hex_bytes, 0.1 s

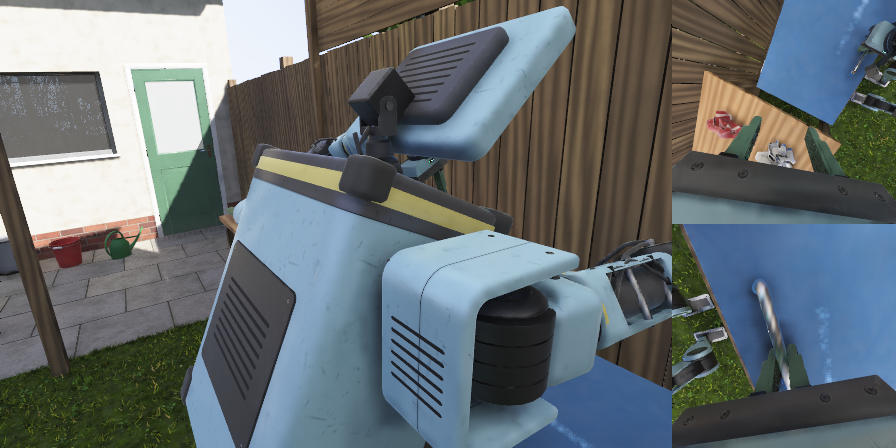R 267 585 668, 28 95 14, 83 -31 46, 12. L 226 220 912, 30 94 17, -73 34 -59, 61. Base. Camera 776, -2 28 96, 100 6 0

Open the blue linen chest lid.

800800800800800800FF0800800800800800800722800800800
